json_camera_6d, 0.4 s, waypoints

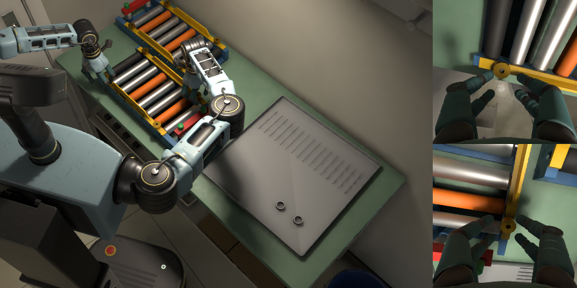R -67 -170 1495, 0 52 85, 59 -69 42, 34, tips 19 -25 131, 19 25 131, -19 25 131, -19 -25 131. L -406 -225 1529, 0 53 85, 84 45 -28, 37, tips 14 27 131, 19 -26 131, -19 -25 131, -19 26 131. Base. Camera 1264, 0 -53 -85
{"right": {"position": [-0.067, -0.170, 1.495], "rotation": [-0.811, -0.499, 0.307, 0.586, -0.691, 0.423], "gripper": 0.034, "thumb": [0.019, -0.025, 0.131], "index": [0.019, 0.025, 0.131], "middle": [-0.019, 0.025, 0.131], "ring": [-0.019, -0.025, 0.131]}, "left": {"position": [-0.406, -0.225, 1.529], "rotation": [0.535, -0.715, 0.451, 0.845, 0.454, -0.282], "gripper": 0.037, "thumb": [0.014, 0.027, 0.131], "index": [0.019, -0.026, 0.131], "middle": [-0.019, -0.025, 0.131], "ring": [-0.019, 0.026, 0.131]}, "base": [0.000, 0.000, 0.000]}

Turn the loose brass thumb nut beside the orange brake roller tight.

{"right": {"position": [-0.051, -0.164, 1.495], "rotation": [-0.843, -0.457, 0.283, 0.538, -0.717, 0.443], "gripper": 0.027, "thumb": [0.019, -0.021, 0.131], "index": [0.019, 0.021, 0.131], "middle": [-0.019, 0.020, 0.131], "ring": [-0.019, -0.021, 0.131]}, "left": {"position": [-0.408, -0.220, 1.529], "rotation": [0.462, -0.753, 0.468, 0.887, 0.393, -0.244], "gripper": 0.026, "thumb": [0.019, 0.017, 0.131], "index": [0.019, -0.025, 0.131], "middle": [-0.019, -0.021, 0.131], "ring": [-0.019, 0.021, 0.131]}, "base": [0.001, 0.000, -0.002]}
